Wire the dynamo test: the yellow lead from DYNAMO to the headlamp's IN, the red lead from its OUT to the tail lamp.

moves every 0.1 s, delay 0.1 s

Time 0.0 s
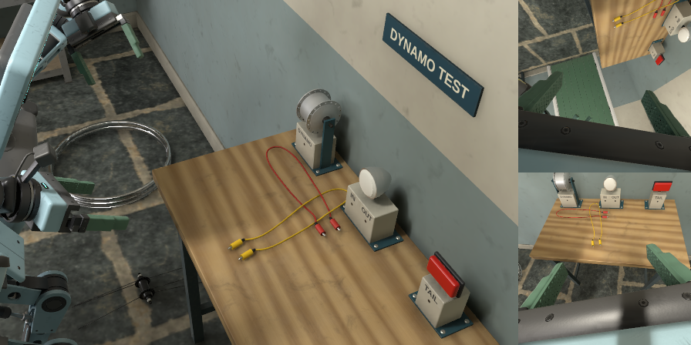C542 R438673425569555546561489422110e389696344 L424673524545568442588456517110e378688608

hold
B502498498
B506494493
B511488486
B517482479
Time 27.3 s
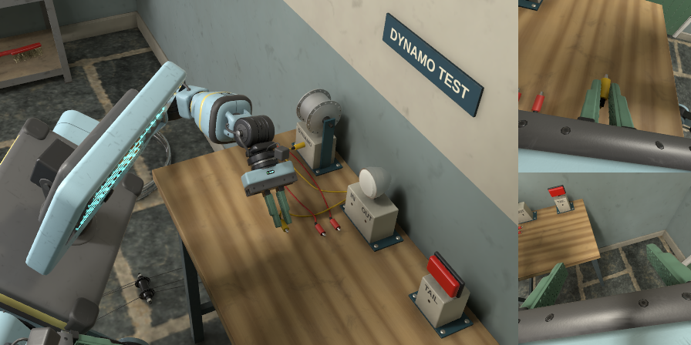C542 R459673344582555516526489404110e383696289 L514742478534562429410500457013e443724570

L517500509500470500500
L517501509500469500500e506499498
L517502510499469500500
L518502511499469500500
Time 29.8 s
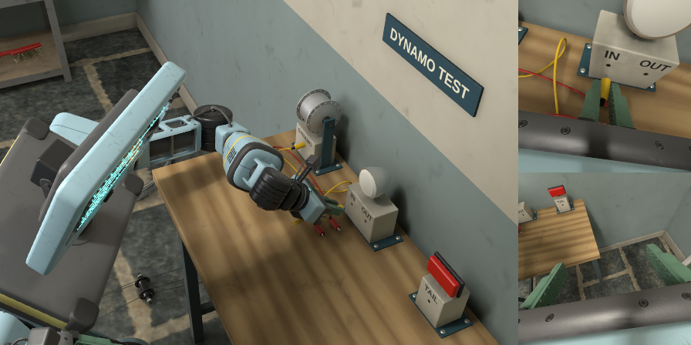C542 R459673344582555516526489404110e383696289 L546750498572561533542500409013e471730547

L507500503
L506500503
L506500503
L505500502
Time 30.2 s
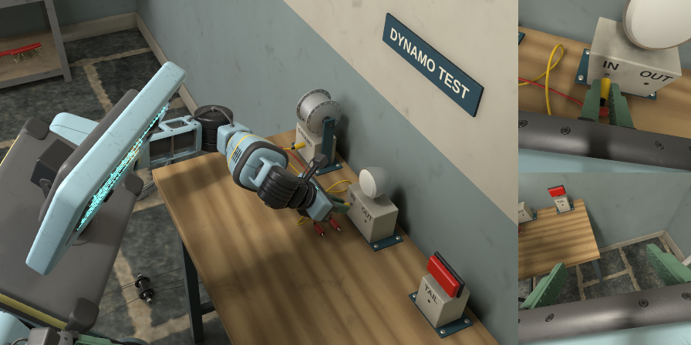C542 R459673344582555516526489404110e383696289 L549751500572561534542500409013e472730546

L505500503
hold
hold
L505501502
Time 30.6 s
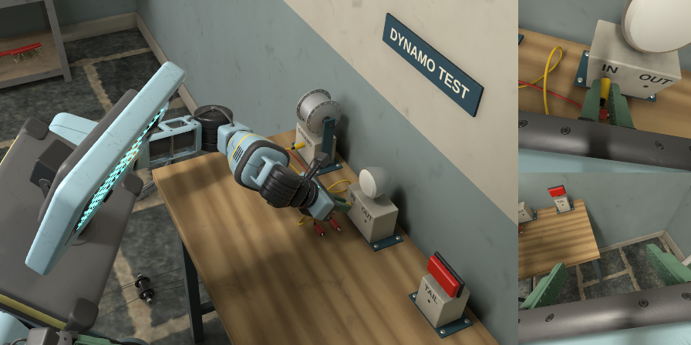C542 R459673344582555516526489404110e383696289 L550750500571562533542500409013e472730546

L507501503
L508501504
L509502505
L509502505
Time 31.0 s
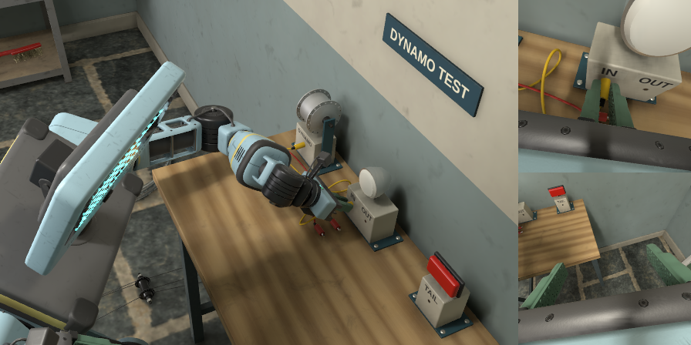C542 R459673344582555516526489404110e383696289 L551750500571562533542500409013e472730546

L511502505
hold
hold
L506502504
L502501502
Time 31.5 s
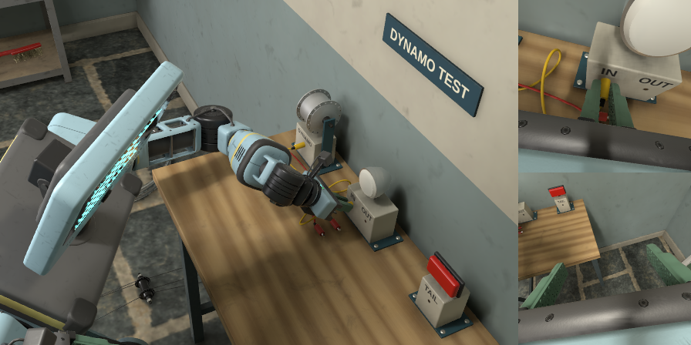C542 R459673344582555516526489404110e383696289 L551750500571563533542501409013e472730546

L500500501
L499500500
hold
hold
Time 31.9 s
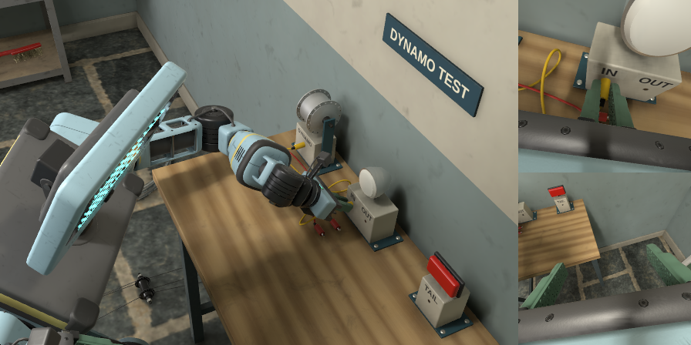C542 R460673344582555516526489404110e383696289 L551750500571562533542500409013e472730546

L499500500500499500515
hold
L500500499500500500500
hold
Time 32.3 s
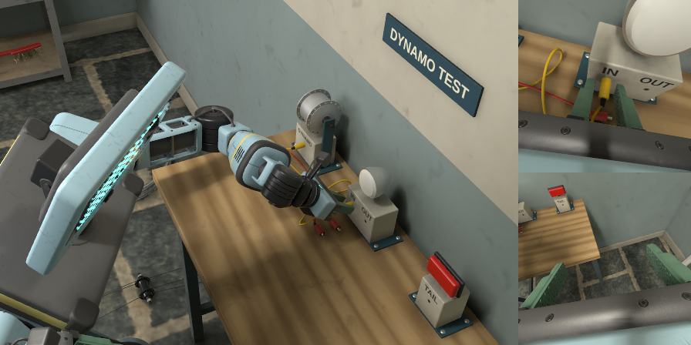C542 R459673344582555516526489404110e383696289 L550750501571561534543500410028e472730546

hold
hold
L494494498500500500494
L488488495
L479481495500500499500
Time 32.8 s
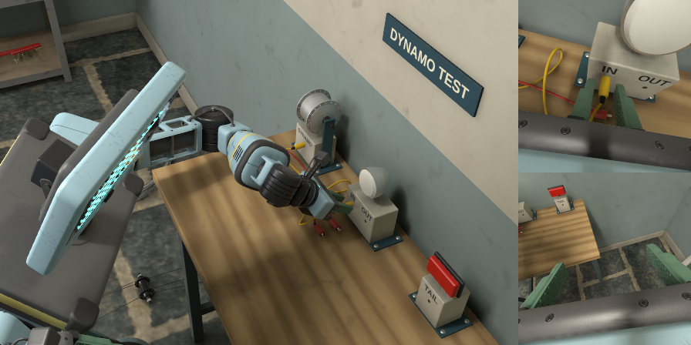C542 R459673344582555516526489404110e383696289 L549749500571561534543500410022e472730546

L473476500e494481512
L470478520501500499500e480477527
L471485540501500499500e464482539
L473494553
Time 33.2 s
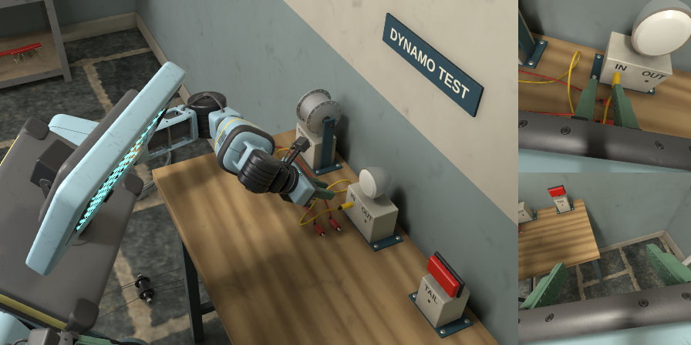C542 R459673344582555516526489404110e383696289 L538740504573560534542500409022e468724552

L475498556500500499500
L476502557
L477506557
L477510556501500500500
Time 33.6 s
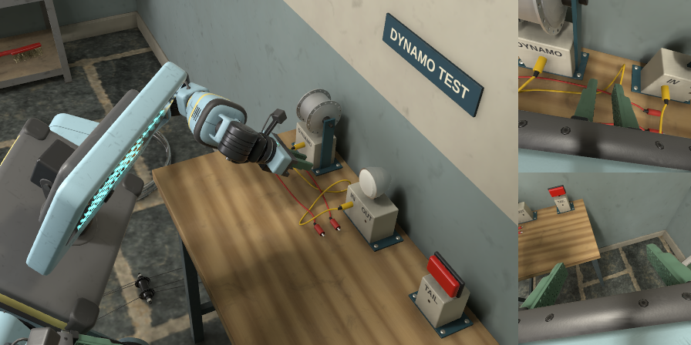C542 R459673344582555516526489404110e383696289 L527739528574559534542500409022e445719569

L478513552501500499500
L485518542
L493522532
L500521519
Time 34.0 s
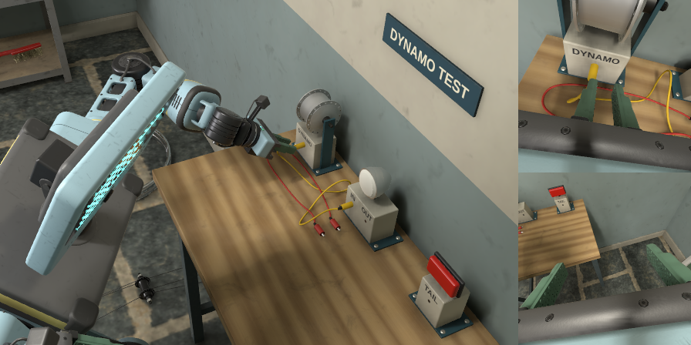C542 R459673344582555516526489404110e383696289 L519746548574557534542500409022e420712577

L503516509
L503509503
hold
hold
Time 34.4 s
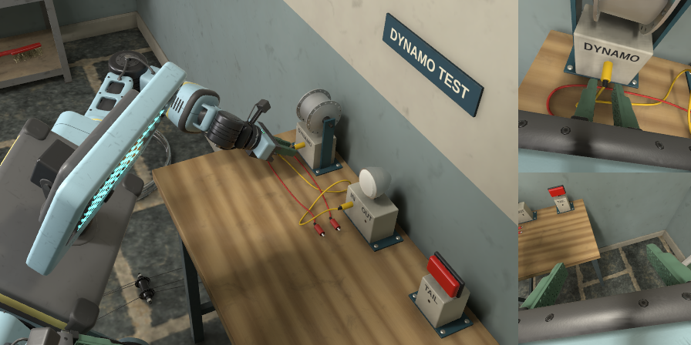C542 R459673344582555516526489404110e383696289 L520752552574557535542500409022e418711577

hold
L500500499500500500494
L500501500
hold
hold
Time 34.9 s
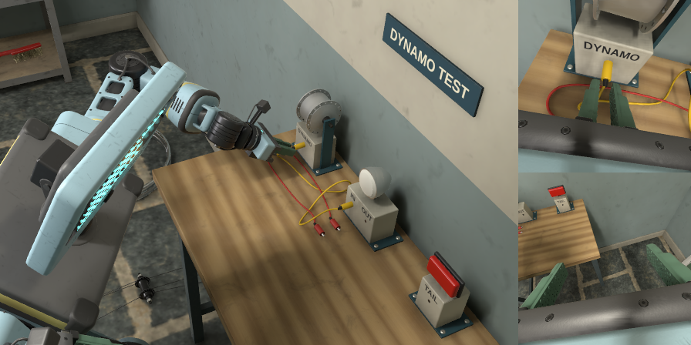C542 R459673344582555516526489404110e383696289 L520752552574557535542500409016e418711577

L501500500500500500484
hold
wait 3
L503500501
L505500502
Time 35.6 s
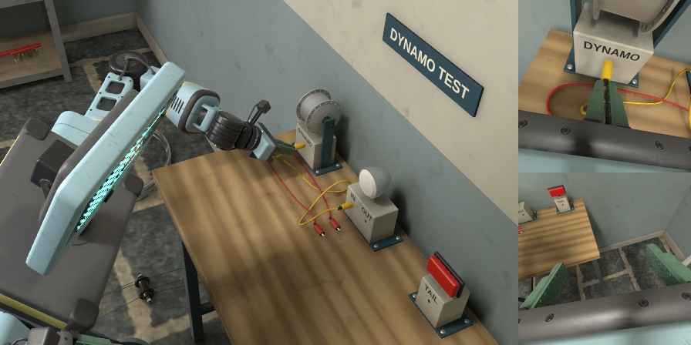C542 R459673344582555516526489404110e383696289 L520752552574558535542500409005e418711577

L507501503
L510502505
L512502506
L514502508
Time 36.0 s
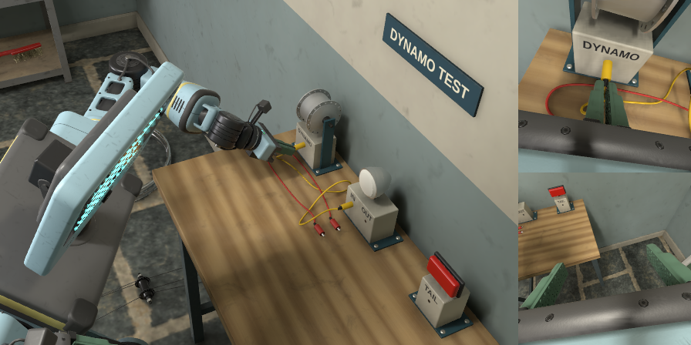C542 R459673344582555516526489404110e383696289 L520752552574558534542500409005e418712577

L516503509
L517503509
L517504509
L517504509
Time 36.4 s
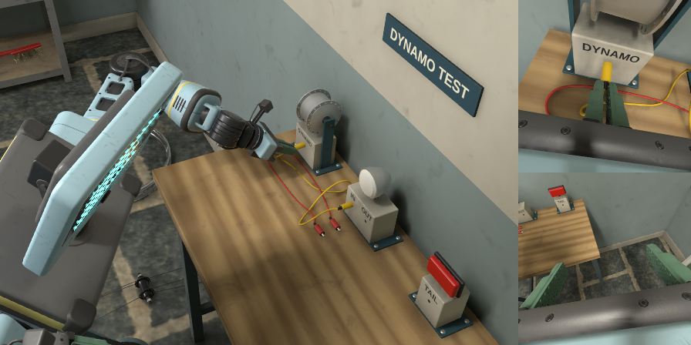C542 R458673344582555516526489404110e383696289 L521752552573559534542500409006e419712577

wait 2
L512502506
L507501504
L503501502
L500501500500500499517
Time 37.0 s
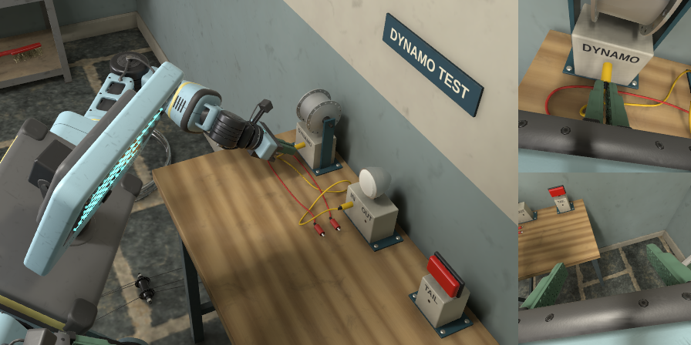C542 R459673344582555516526489404110e383696289 L521752552574558535542500409006e419712577

L499501500
hold
L500500500
L501500500
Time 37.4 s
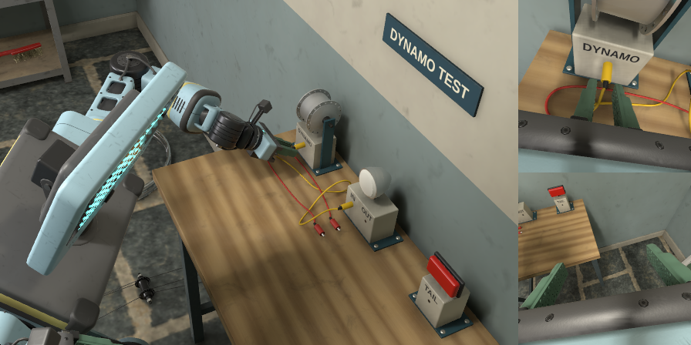C542 R459673344582555516526489404110e383696289 L521752552574558535542500409023e418711577

L506499502
L510498505
L512498506
L511498505
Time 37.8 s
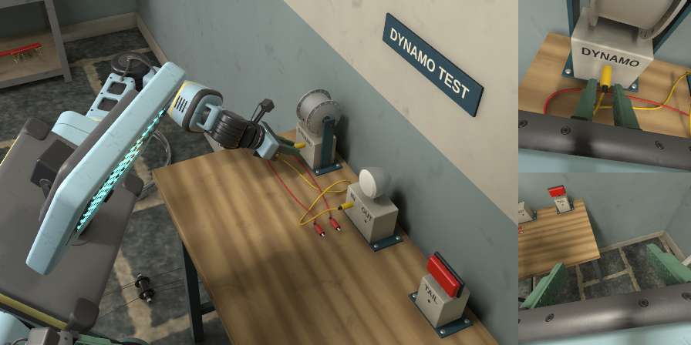C542 R459673344582555516526489404110e383696289 L523751553574558535542500409023e419712577

L506499502
L502500501
hold
L500500500500500500478
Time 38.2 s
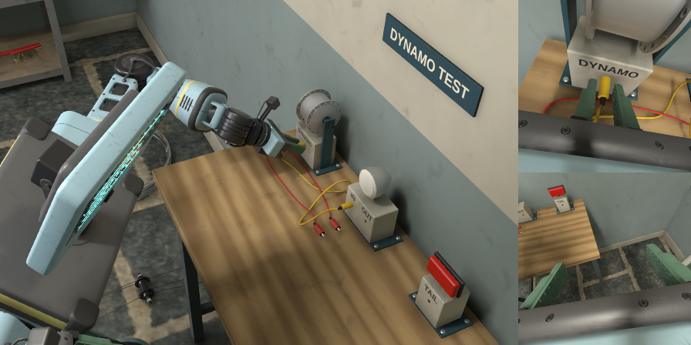C542 R459673344582555516526489404110e383696289 L526751555574558534542500409023e421713577

hold
hold
hold
hold
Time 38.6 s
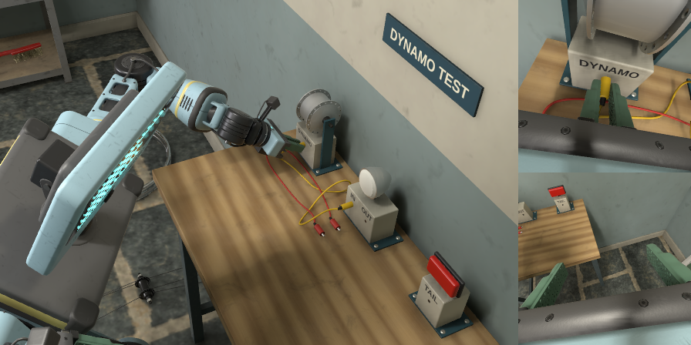C542 R459673344582555516526489404110e383696289 L526751555574558535542500409013e421713577

hold
L497500498
L494500497
L490499495
L487499493
L485499492
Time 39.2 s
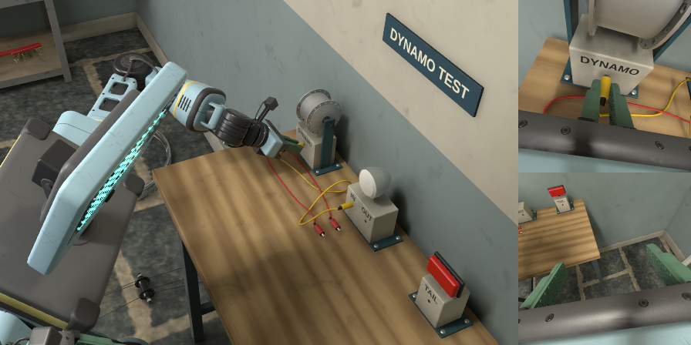C542 R460673344582555516526489404110e383696289 L524751554574557535542500409013e420712577

L485499494
L487501495
L490501495
L494500497
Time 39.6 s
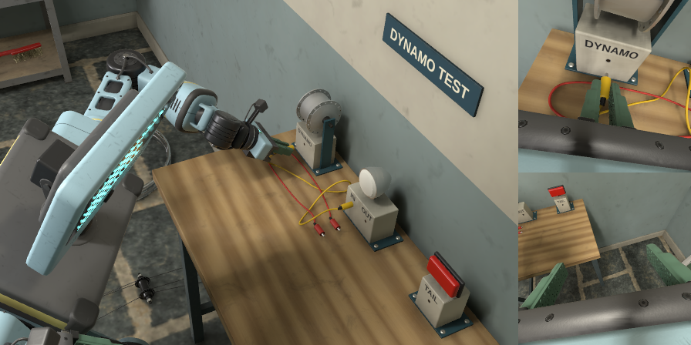C542 R459673344582555516526489404110e383696289 L518751551574558534542500409013e417711578

L497500499
hold
hold
hold
L506500503500501500500
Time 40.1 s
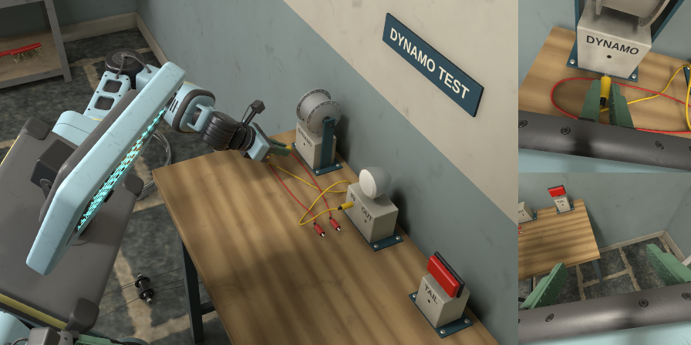C542 R459673344582555516526489404110e383696289 L517751551574558535542500409013e416710578

L512501505500501501500
L514501506499501501500
L512501506
L510500505500501500500
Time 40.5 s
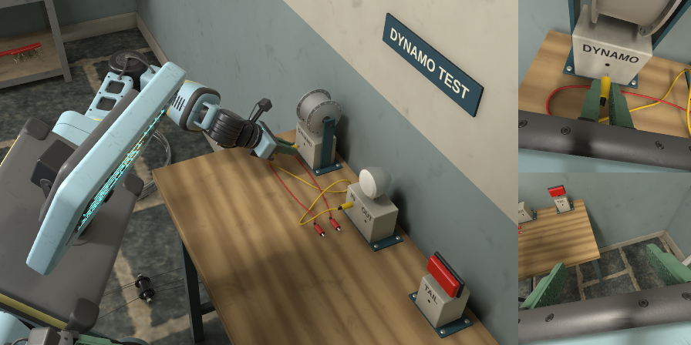C542 R459673344582555516526489404110e383696289 L522751553574559533541500409013e418711577

L509500504
L508500504
L508501504
L509501504
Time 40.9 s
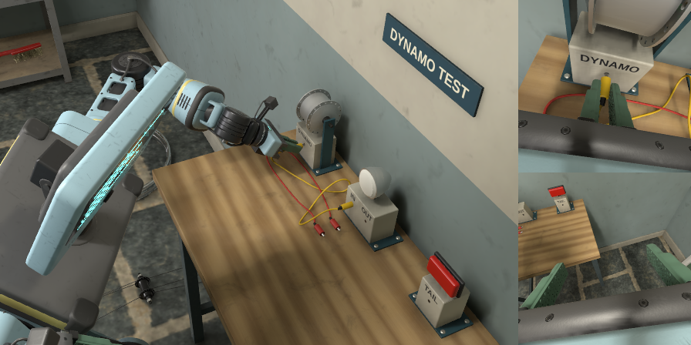C542 R459673344582555516526489404110e383696289 L525751554574559533540500409013e420712577

L510502505
L511503505
L511503505
hold
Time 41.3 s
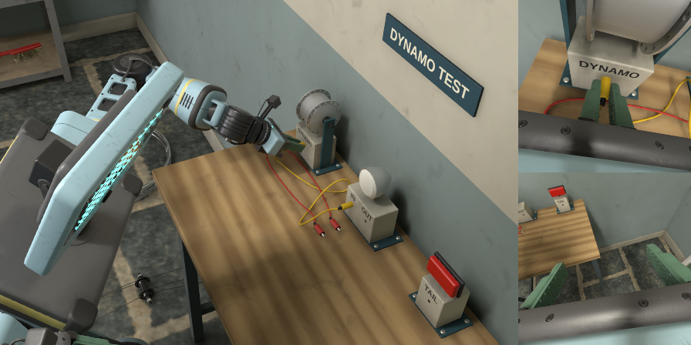C542 R459673344582555516526489404110e383696289 L526751555574559533541500409013e421713577

hold
L511503505
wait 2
L507502503
L503502501
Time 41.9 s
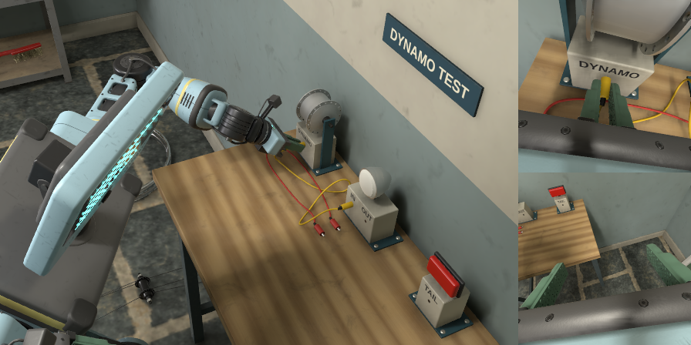C542 R459673344582555516526489404110e383696289 L526751555573560533541500409013e421713577

L501501500
L500501499
L500501499
hold
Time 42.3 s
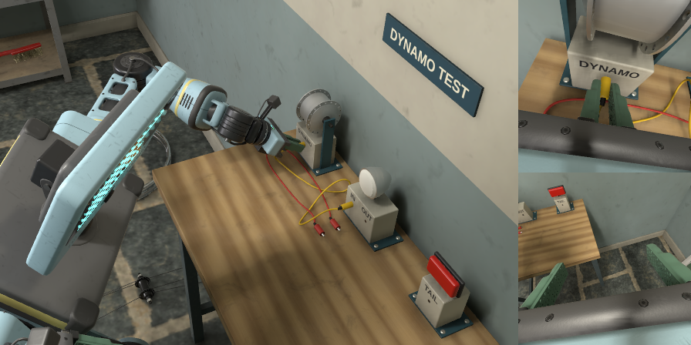C542 R459673344582555516526489404110e383696289 L526751555574559533541500409013e421712577

hold
L500501499500500500515
hold
hold
hold
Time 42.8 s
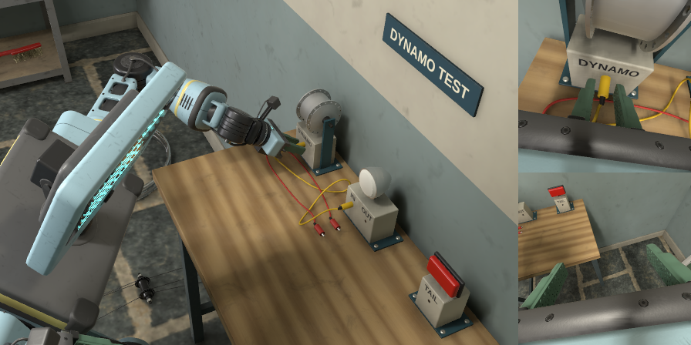C542 R459673344582555516526489404110e383696289 L526751555574558533541500409028e421712577

hold
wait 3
L499499501
hold
L500500500
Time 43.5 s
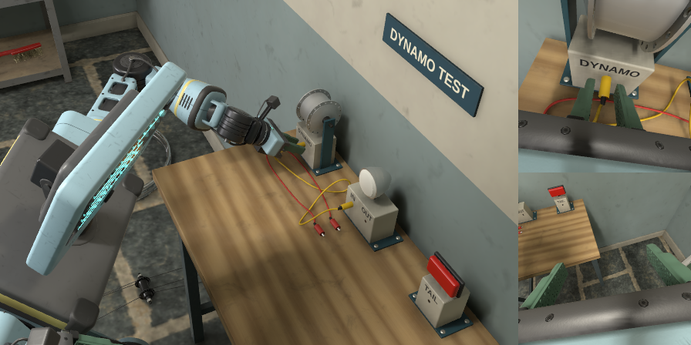C542 R459673344582555516526489404110e383696289 L526751555574558533541500409028e420712577

hold
hold
L495495497500502500500
L489489494500504500500
L482480488500507501500
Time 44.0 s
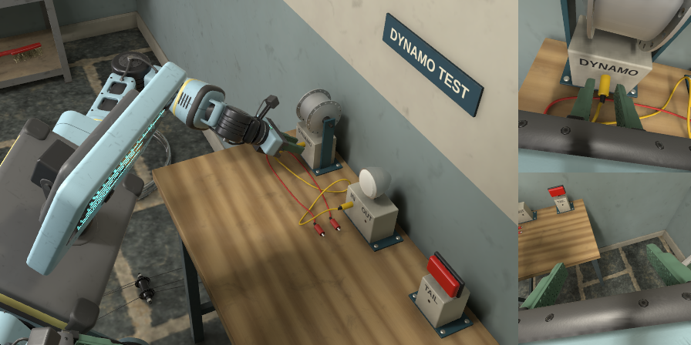C542 R459673344582555516526489404110e383696289 L525750554575558531539500408028e419712577

L480476482501512501500e476491501
L490478474501520501500e480496501
L503486467501527502500e493499500
L513492465502531503500
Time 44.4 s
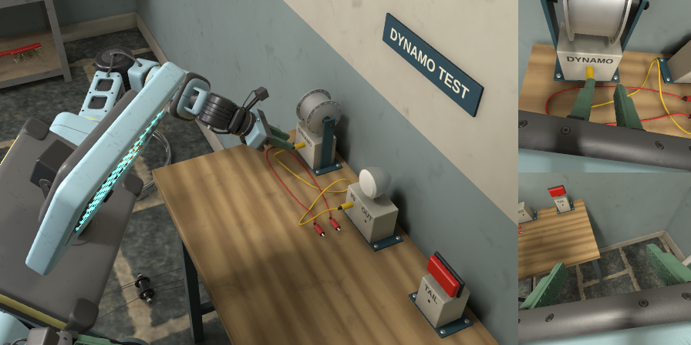C542 R459673344582555516526489404110e383696289 L519741545579559514517501401028e411708578

L516496465502532502500
L516500465502532501500
L516504465502532501500
L516509465503532501500
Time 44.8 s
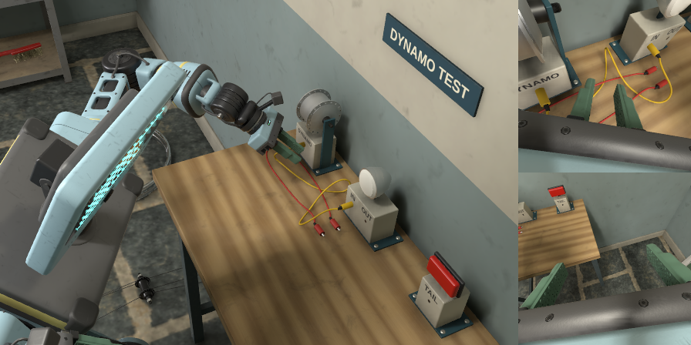C542 R459673344582555516526489404110e383696289 L525740530576562479470504405028e415709578

L515513465503532501500
L514518466503531500500
L512520467503530500500
L510519472502527500500
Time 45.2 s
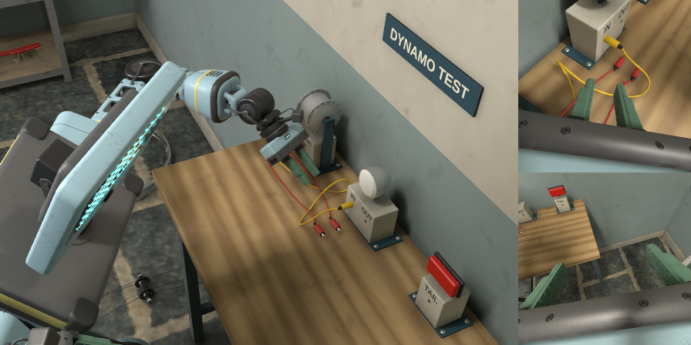C542 R459673344582555516526489404110e383696289 L532746515558564450431507428028e429715576

L508515477502522500500
L506511484502515499500
L504507490501510499500
L502503495
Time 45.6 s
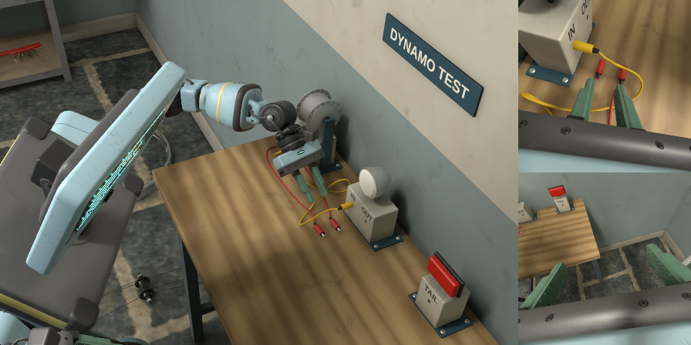C542 R459673344582555516526489404110e383696289 L535752506542565437413509451028e441721571

L500501498500502500500
hold
hold
L505504496499499499500
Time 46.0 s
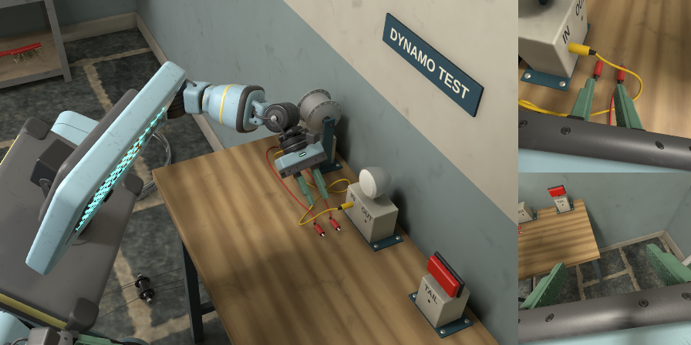C542 R459673344582555516526489404110e383696289 L535752505540565435412509454028e443722570

L511509492498498499500
L515513488497497499500
L517513486496497498500
L514513486497497498500e510506494
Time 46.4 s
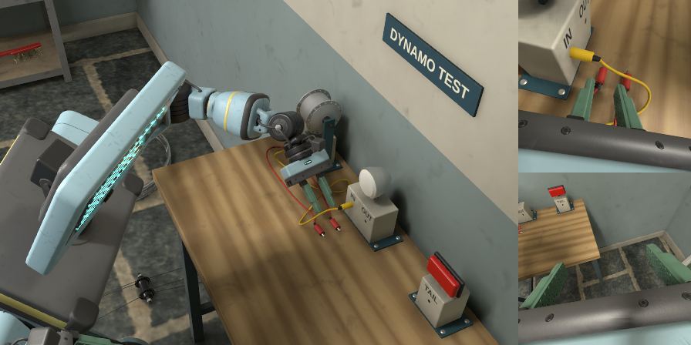C542 R459673344582555516526489404110e383696289 L540756501543562434413508451028e446725569

L510513488
L507510491
L505508493
L502504497
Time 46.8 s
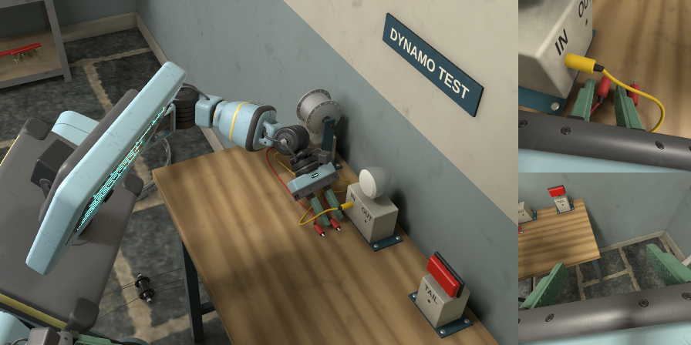C542 R459673344582555516526489404110e383696289 L544761496545560434414508449028e450727566

hold
hold
L500501499500500500473
hold
hold
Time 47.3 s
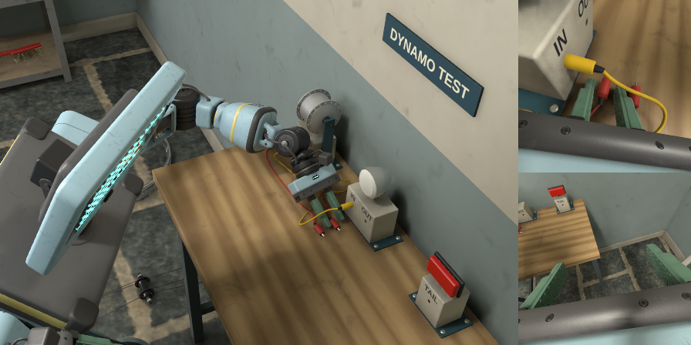C542 R459673344582555516526489404110e383696289 L544762496545560434414509449021e450728565

hold
hold
hold
L496497505500496500500
L491494510500492500500
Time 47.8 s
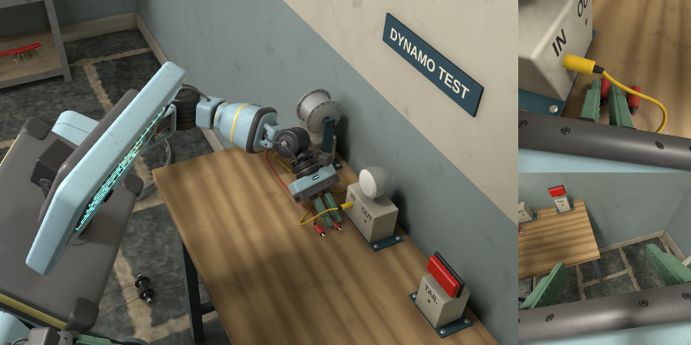C542 R459673344582555516526489404110e383696289 L544762496546560434415509449013e450728565

L485488517500487500500
L481484519499483500500
L484480515499480500500
L488479507499479501500
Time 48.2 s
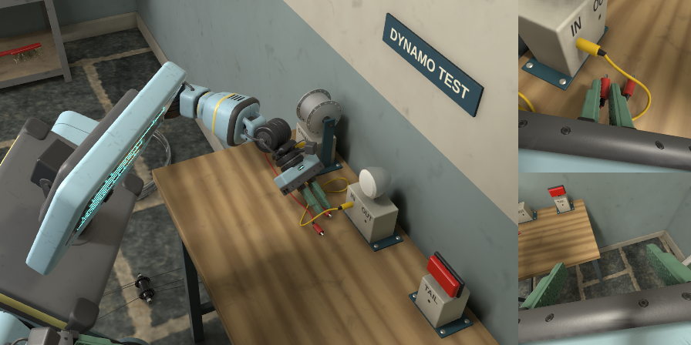C542 R459673344582555516526489404110e383696289 L538756503559560446428508431013e441722571

L493478499498478502500
L496477495497477502500
L501480487497474502500
L506485481497471501500
